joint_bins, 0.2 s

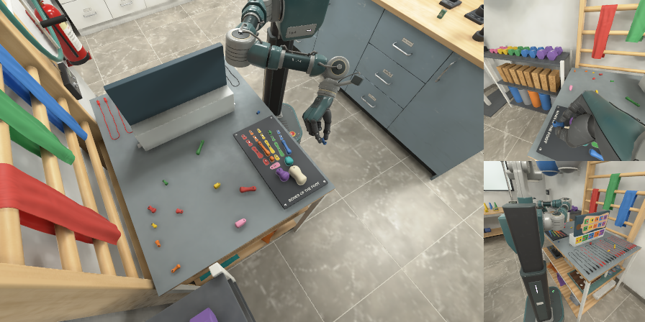R joints 100 27 -98 95 48 -95 149, 673 -78 1023, 57 18 -80, 34 -94 2, 2, tips 16 33 125, 16 57 126, 7 44 67, -10 42 60, -22 40 55. Torso joints 638. Base. Camera 1076 -414 1692, -48 7 -88, 18 98 -2

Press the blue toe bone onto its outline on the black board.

112 125 117 124 113 140 142 0 128 128 128 128 128 128 128 128 128 128 128 128 128 128 128 125 128 128 128
